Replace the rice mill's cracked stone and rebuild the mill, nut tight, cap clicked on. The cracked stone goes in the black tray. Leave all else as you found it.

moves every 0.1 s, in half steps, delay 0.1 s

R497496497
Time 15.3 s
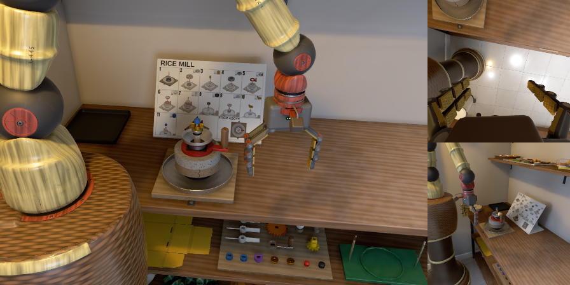C533 R541638440500600500600500510132e473492423

B496499500
B486496500
R500498494 B473492500
B462489501
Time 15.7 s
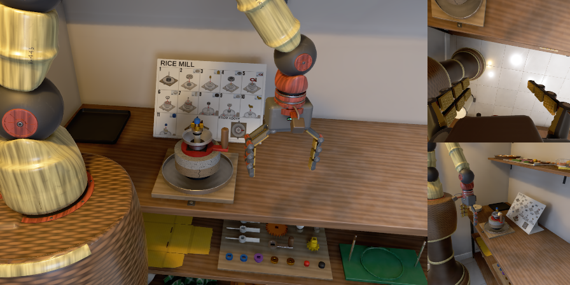C533 R543638435500600499600500510132e475492417

B455487501
B451485501
B452486500
B458488500
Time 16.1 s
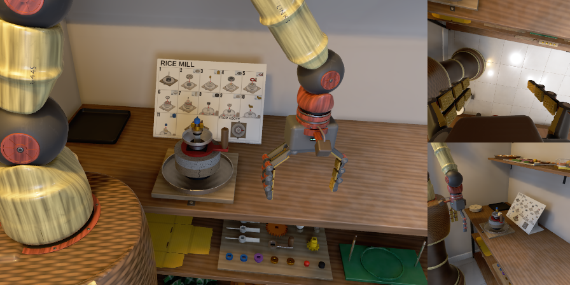C533 R551638417500600500600500510132e481492403

B468491500
B481494500
hold
hold
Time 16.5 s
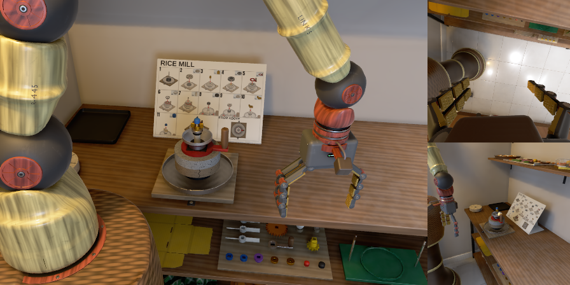C533 R555638406500600501600500510132e486492390

hold
hold
hold
R488498513500498500460
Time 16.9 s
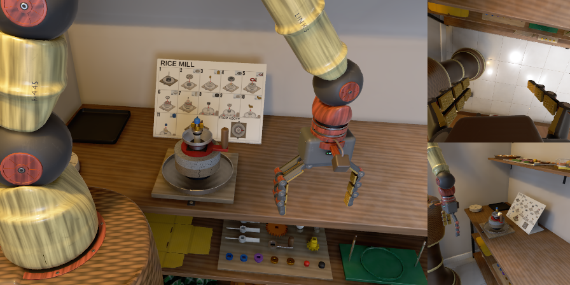C533 R555638407500600500600500510132e486492390

R473496540500498500460
R456496569500496500460
R448496586500494500500
R444498593500494500460
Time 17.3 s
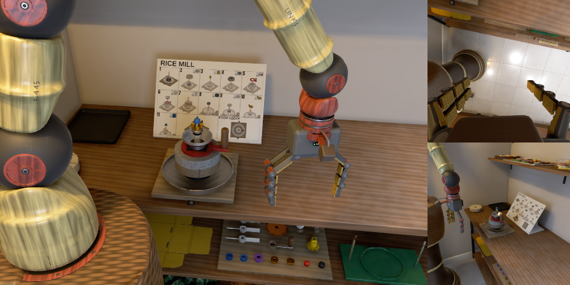C533 R547638420500600499599500512124e482491396

R444498593501494501460
R444498590503494500460
R444496590503494500460
R442496592501494501460
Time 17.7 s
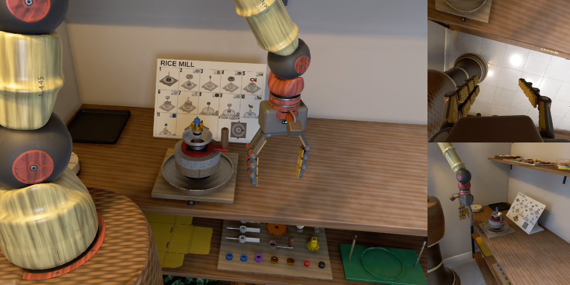C533 R536638440501600499599499516089e476490405

R441498593503494503460
R443498595503494503460
R444498593501494501500
R445496592503494500500
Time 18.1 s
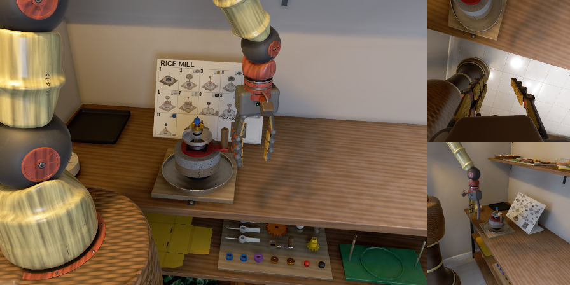C533 R526638458500600499598500520057e473491411

R442498592503494500500
R444496593503494503500
R444496593503494503500
R444496593501494501500
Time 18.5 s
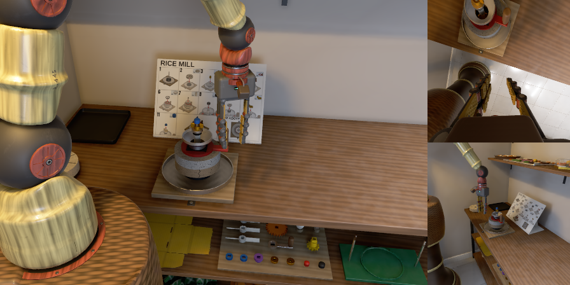C533 R514638478500600499597500524040e469493421

R444498593503494500500
R444498593503494500500
R442498592501494501500
R444496593
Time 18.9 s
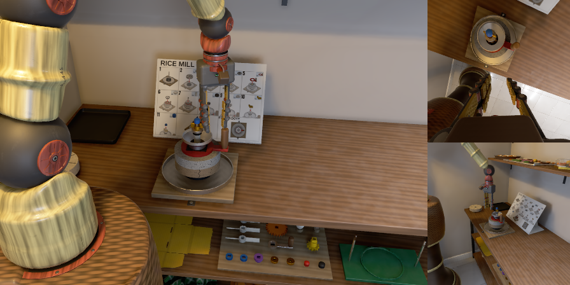C533 R501638501500600499596500529040e463497434

R444496593501496501500
R447496590503494500500
R451498580503494500500
R462496560
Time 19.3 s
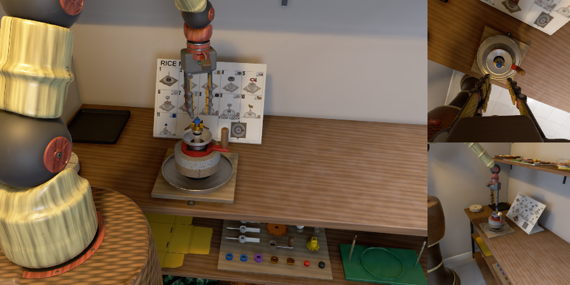C533 R490638520501600499595500532040e459503444

R474496539501498501500
R486496517
hold
hold
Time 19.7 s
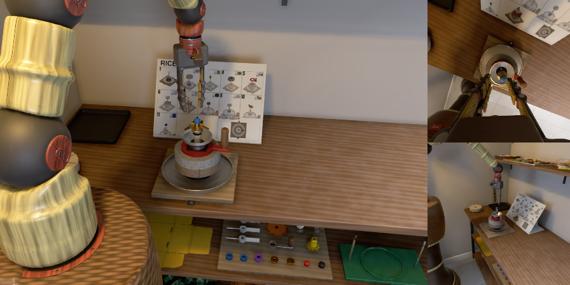C533 R486638525500600499594500533040e457505447

hold
hold
hold
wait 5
R498494496
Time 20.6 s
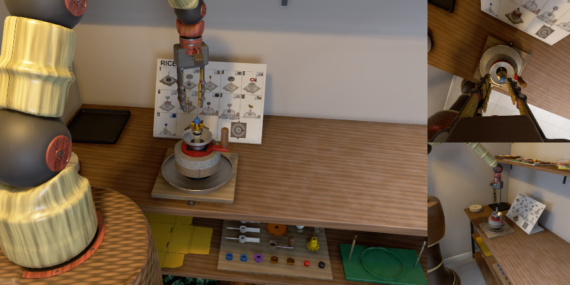C533 R487638525500600500594500533040e457505447

R497492494
hold
hold
hold
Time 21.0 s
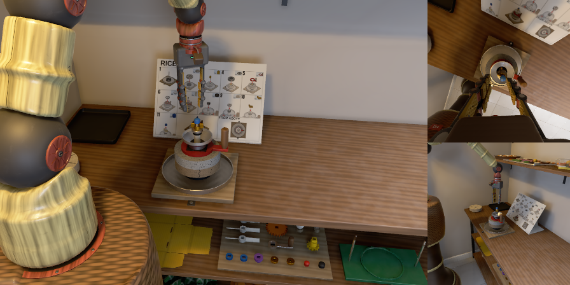C533 R486638525500600500594500533040e457504447

hold
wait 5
R508516494
R517534491
R518544490
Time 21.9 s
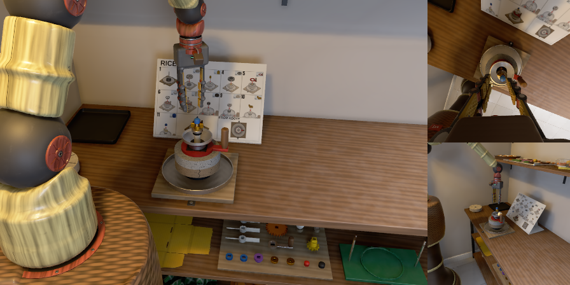C533 R487639525500600500594500533040e458505447

R511538494
R504532496
R498526496
R498512496
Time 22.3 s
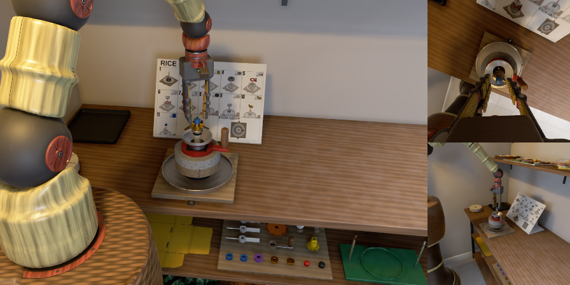C533 R490648524500600500594500533040e461509450

hold
hold
R497496497501500501460
hold
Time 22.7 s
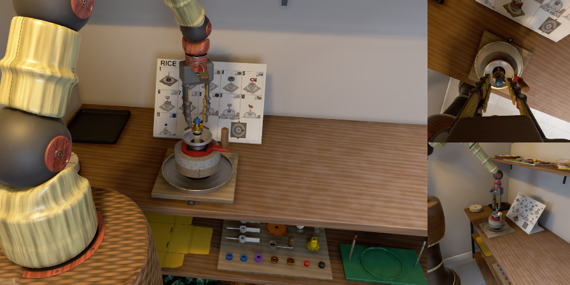C533 R490650524500600500594500533040e461510451

hold
hold
hold
hold
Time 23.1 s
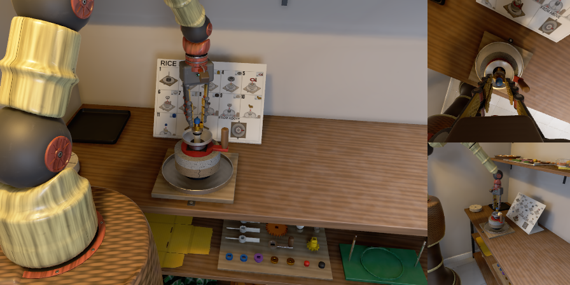C533 R490650524499600500594501533024e461510451

hold
hold
hold
hold
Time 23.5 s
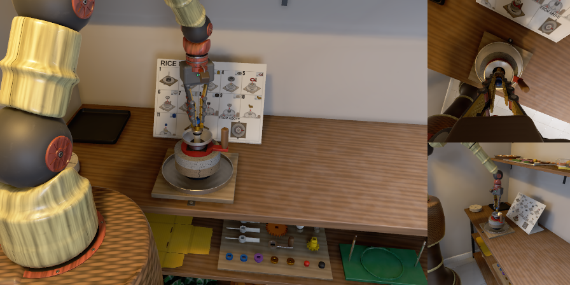C533 R490650524499600500594501533016e461510451

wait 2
R497486497
R498474496
R508456491
R527454484
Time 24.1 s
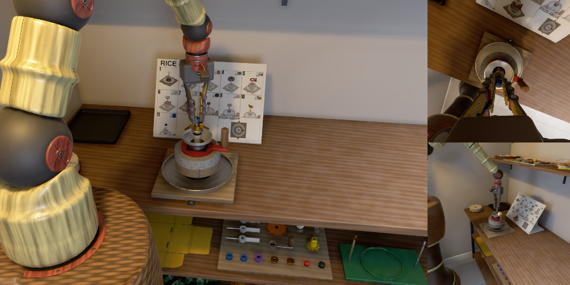C533 R490647524499600500594500533016e461508449

R559464473
R586480463
R598492456
R599498454
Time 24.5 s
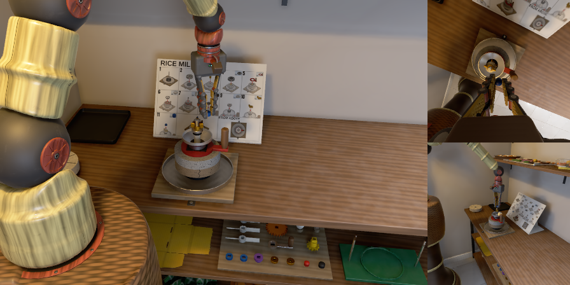C533 R504641518499600500594501533016e468506444

R597498454500500497500
R597500454
R597510454
R594524454
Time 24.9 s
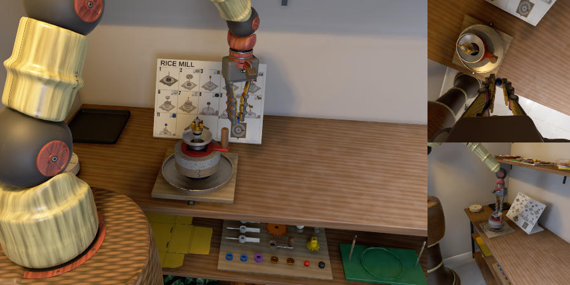C533 R526642508499600501594501533016e479509440

R588542457
R581556462
R569572466
R555584472
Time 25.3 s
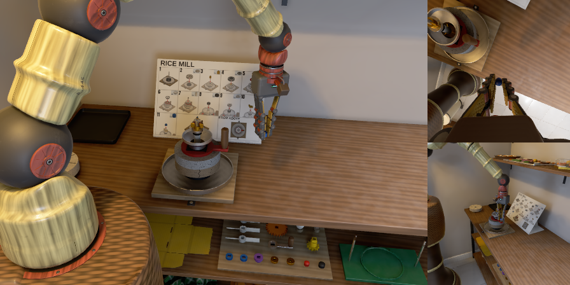C533 R544652500499600500594501533016e491518440

R541594478
R534600482
R524604487
R515606490
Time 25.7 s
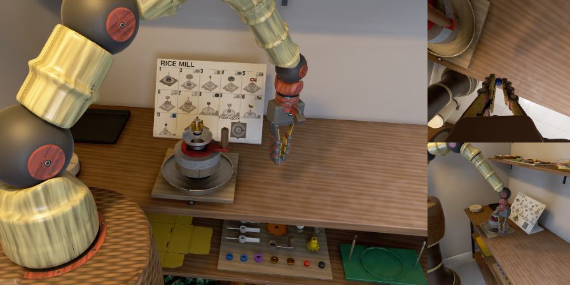C533 R554673496499600500594501533016e500533443

R507604493
R503596494
R500576497
R496554499
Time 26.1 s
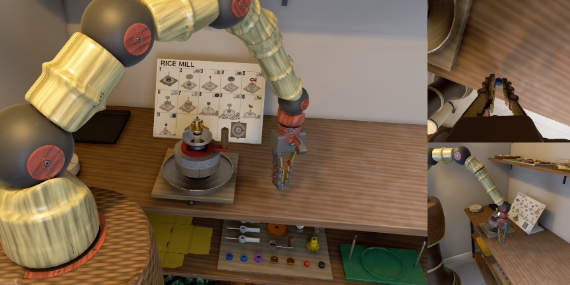C533 R556694495499600500594501533016e505548446

R496534499
R496524499501498499524
R497512500
R497500500500500500500
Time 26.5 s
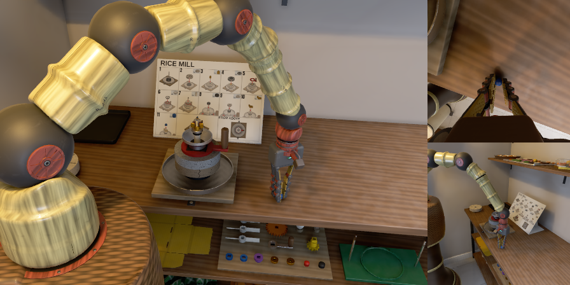C533 R556702495500600500594500534016e506553448

hold
hold
hold
hold
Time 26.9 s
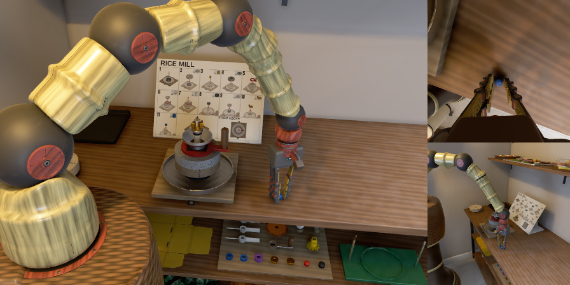C533 R556702495500600500594500533034e506553448

hold
hold
hold
R500472497
R500444497
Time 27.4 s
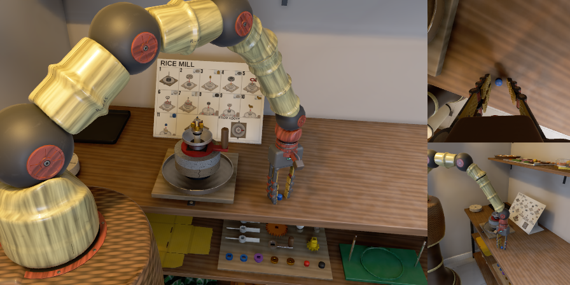C533 R556702495500600500594500533040e506552447

R499412499
R494396497500502500500
R494386500500504500500
R492384503499506501500
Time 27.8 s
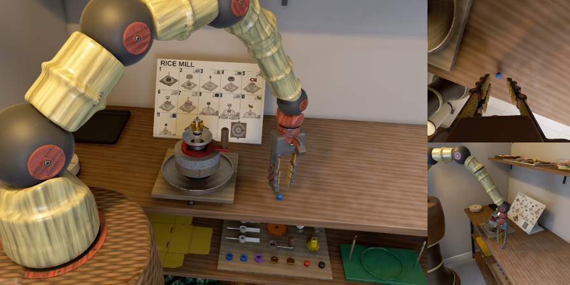C533 R556684495500600501595499533040e501537444

R487386505499508501500
R483386506499512501508
R476388508499518501500
R469390509499524501500
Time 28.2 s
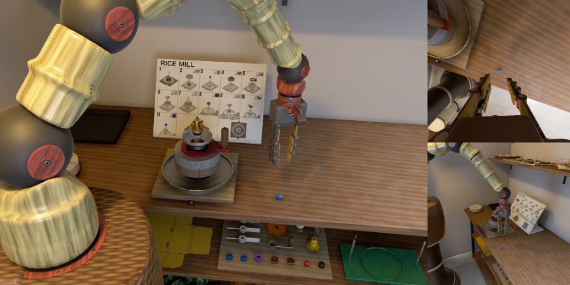C533 R553661496500600501597500526040e494521439

R461402512499530501500
R454420517499534501500
R451446519499538501500
R450466521500538500500
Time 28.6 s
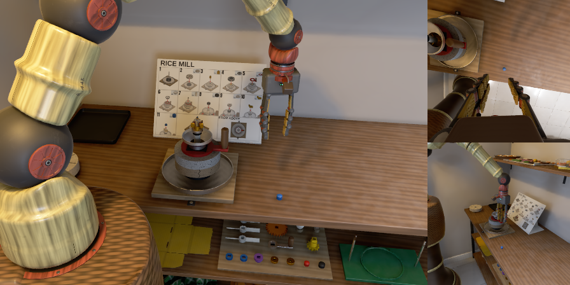C533 R545643500500600500600500504048e486511437

R448484519500538500500
R449492518500538500500
R451496517500538503500
R451496519501538501500
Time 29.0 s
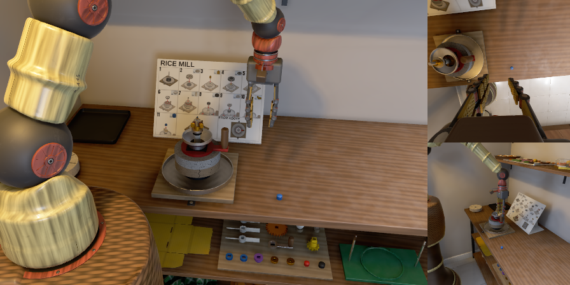C533 R536640504501600500598499479048e481509438

R449496518500538500500
R449496518500538500500
R449496518500538500500
R449496518501538501500
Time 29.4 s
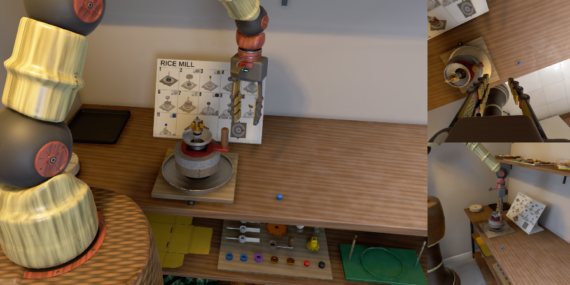C533 R524640509501600500586499449048e475507440

R449496518501538501500
R449496518500538500500
R449496518500538500500
R449496518500538500500
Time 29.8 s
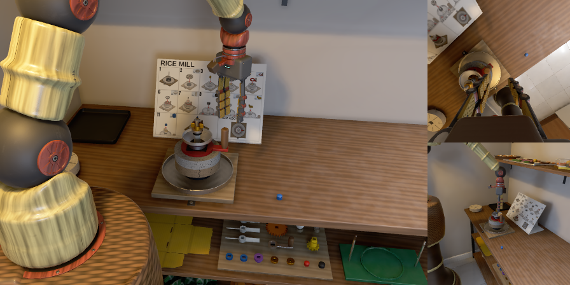C533 R514640513501600500569499427048e470506442

R452496518501538501500
R449496518501538501500
R449496518500538500500
R449496518500538500500
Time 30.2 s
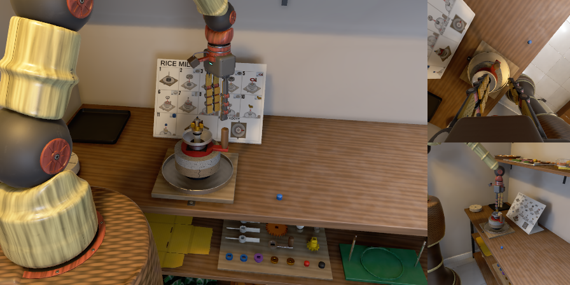C533 R504640518500600500546500411048e465506444

R449498518500538500500
R452502518501538501500
R456520516501534501500
R463540512500526500500
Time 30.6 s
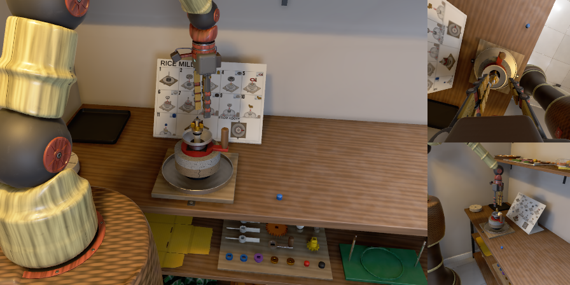C533 R494641522500600500519500402048e461507447

R477550506500514500500
R492548500
R500540497
R500532494
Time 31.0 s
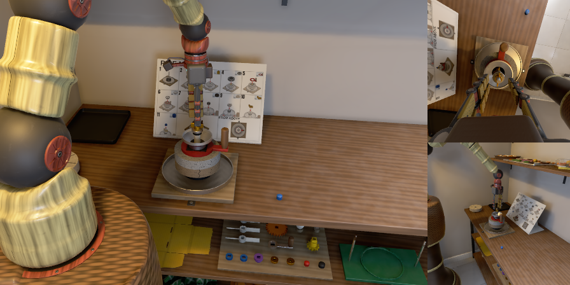C533 R490652524500600499510499401048e461512452

R497514497
R497502497
R497496497
R497496497500500500460
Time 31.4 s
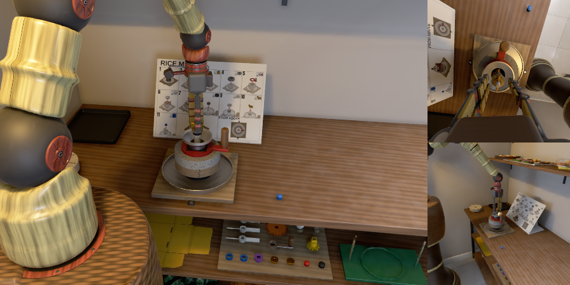C533 R490655524500600500510500401048e461514453

R499496499500500500460
R499496499500500500460
hold
hold
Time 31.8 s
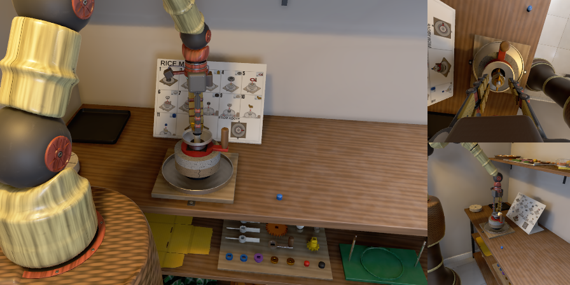C533 R490655524500600500510500401046e461514453

R498496496501500499460
R498496496501500499464
hold
hold
